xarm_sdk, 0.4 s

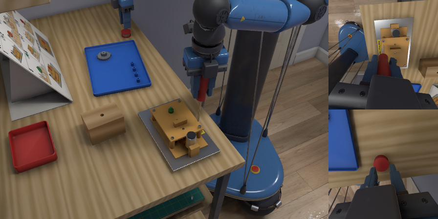R 20 -517 55, 0 0 -100, -69 -72 0, 30. L 457 -94 188, 0 0 -100, 52 -85 0, 27. Base. Camera 1045 14 723, -66 -23 -72, -34 94 0
right.set_servo_cartesian([20.2, -516.7, 54.7, 179.9, 0.0, -43.8])
right.set_gripper_position(271)
left.set_servo_cartesian([457.4, -93.7, 187.5, -180.0, 0.2, 31.5])
left.set_gripper_position(242)
base.move(0.0, 0.0, 0.0)

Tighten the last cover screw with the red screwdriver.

right.set_servo_cartesian([20.1, -516.7, 54.7, 179.9, 0.0, -43.9])
left.set_servo_cartesian([465.6, -86.1, 187.0, -180.0, -0.1, 84.9])
left.set_gripper_position(3)
base.move(0.0, -0.1, 0.0)
